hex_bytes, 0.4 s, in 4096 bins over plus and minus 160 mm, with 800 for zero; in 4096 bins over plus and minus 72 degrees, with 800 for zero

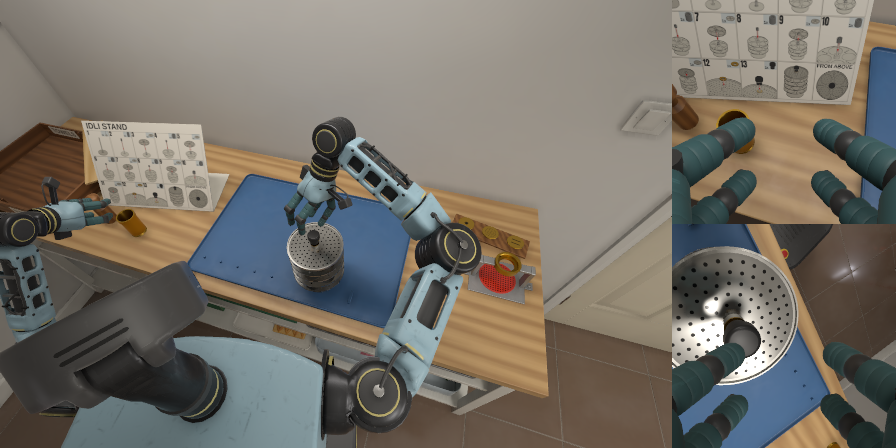R -91 603 461, -33 92 -22, -65 -39 -66, 46, tips 19 -31 131, 19 31 131, -19 32 131, -19 -32 131. L -641 621 530, 4 64 76, 100 0 -6, 34, tips 19 25 131, 19 -25 131, -19 -26 131, -19 26 131. Base. Camera 892, -3 80 60, 100 4 0

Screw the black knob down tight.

8077D67E48E08E334D9758008008008008008008008008008008008007FF7FC801800800800B1C800800800800800800800800800800800800800800800
